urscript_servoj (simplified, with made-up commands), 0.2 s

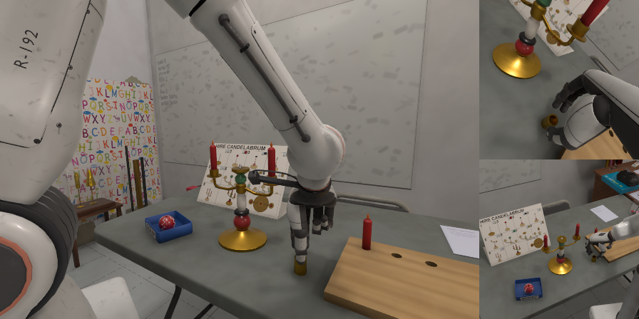R joints 7 12 126 53 35 -109, 558 55 64, -1 0 -100, 75 66 -1, 42, tips 21 34 177, 33 97 178, 9 99 177, -14 57 94, -30 56 84. Torso joints 419. Base. Camera 127 -311 378, 57 81 -16, 81 -58 -3
servoj([0.1185, 0.2173, 2.1961, 0.9212, 0.6174, -1.9056])
rq_move(176)
set_thumb([0.021, 0.034, 0.177])
set_index([0.033, 0.097, 0.178])
set_middle([0.009, 0.099, 0.177])
set_ring([-0.014, 0.057, 0.094])
set_little([-0.030, 0.056, 0.084])
set_torso([0.419])
set_base([0.000, 0.000, 0.0000])

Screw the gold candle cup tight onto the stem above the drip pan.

servoj([0.1199, 0.2580, 2.2068, 1.0118, 0.5914, -1.9952])
rq_move(190)
set_thumb([0.022, 0.038, 0.177])
set_index([0.033, 0.092, 0.178])
set_middle([0.009, 0.095, 0.177])
set_little([-0.031, 0.056, 0.084])
set_base([0.000, 0.000, 0.0001])
